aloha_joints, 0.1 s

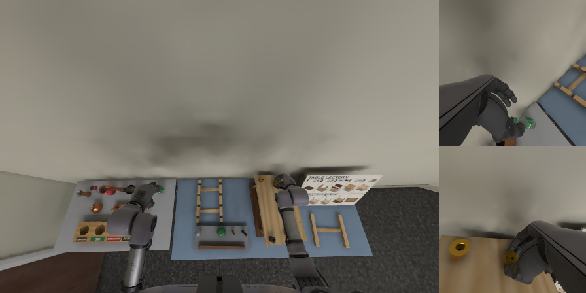R joints -17 10 95 3 -48 40, 361 -336 188, -2 27 -96, 85 -50 -16, 22, tips 15 29 124, 22 65 126, 5 66 125, -12 41 57, -28 39 52. L joints -35 8 138 0 -70 0, 271 306 351, -7 12 -99, -99 7 8, 42, tips 15 -19 124, 23 -75 126, 5 -75 125, -11 -40 66, -27 -37 59. Torso joints 765. Base. Head 0 67. Camera 218 0 1074, 39 0 -92, 0 -100 0
[-0.614, 0.147, 2.401, 0.004, -1.214, 0.006, 0.44, 0.015, -0.019, 0.124, 0.023, -0.075, 0.126, 0.005, -0.075, 0.125, -0.011, -0.040, 0.066, -0.027, -0.037, 0.059, -0.299, 0.183, 1.660, 0.048, -0.846, 0.704, 0.23, 0.015, 0.029, 0.124, 0.022, 0.065, 0.126, 0.005, 0.066, 0.125, -0.012, 0.041, 0.057, -0.028, 0.039, 0.052, 0.765, 0.000, 0.000, 0.000, 0.000, 1.169]

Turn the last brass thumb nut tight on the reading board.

[-0.615, 0.148, 2.401, 0.005, -1.213, 0.006, 0.44, 0.015, -0.019, 0.124, 0.023, -0.076, 0.126, 0.005, -0.076, 0.126, -0.011, -0.040, 0.066, -0.027, -0.037, 0.059, -0.225, 0.074, 1.607, -0.255, -1.089, 1.168, 0.07, 0.018, 0.047, 0.118, 0.021, 0.053, 0.122, 0.005, 0.056, 0.121, -0.012, 0.042, 0.056, -0.027, 0.040, 0.051, 0.765, 0.000, 0.000, 0.000, 0.002, 1.169]
